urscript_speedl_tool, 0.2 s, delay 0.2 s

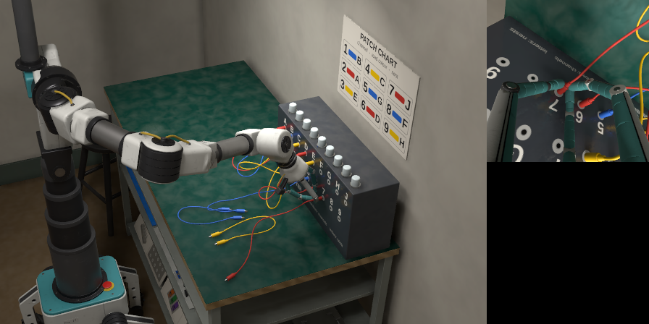R 211 1370 1683, 43 87 24, -45 -2 89, 4, tips 0 -12 198, 4 5 196, -3 6 198. Base. Camera 1489, 0 59 81, 100 0 0

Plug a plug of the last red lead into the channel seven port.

speedl(in_tool([-0.010, -0.004, 0.001, -0.24, -0.02, 0.15]), a=5)
rq_move(210)
set_thumb([0.000, 0.000, 0.000])
set_index([0.000, 0.000, 0.000])
set_middle([0.000, 0.000, 0.000])
set_base([0.000, 0.000, 0.00])
